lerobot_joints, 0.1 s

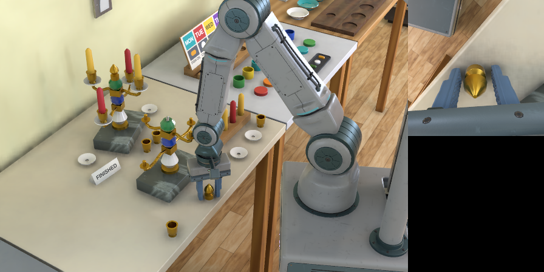R joints 16 33 1 140 -4 8 -123, 368 -86 16, 0 0 -100, 93 37 0, 39. Torso joints 591. Base. Camera 233 1152 1153, 9 -79 -60, -99 -11 -1
{"j1.pos": 16.3, "j2.pos": 32.6, "j3.pos": 0.9, "j4.pos": 139.8, "j5.pos": -4.1, "j6.pos": 7.8, "j7.pos": -122.9, "grip.pos": 35, "t1.pos": 591.2, "forward.pos": 0.0, "left.pos": 0.0, "turn_left.pos": 0.0}

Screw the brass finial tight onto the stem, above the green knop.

{"j1.pos": 16.2, "j2.pos": 33.1, "j3.pos": 0.8, "j4.pos": 139.7, "j5.pos": -4.2, "j6.pos": 7.2, "j7.pos": -122.8, "grip.pos": 35, "t1.pos": 591.2, "forward.pos": 0.0, "left.pos": 0.0, "turn_left.pos": 0.0}
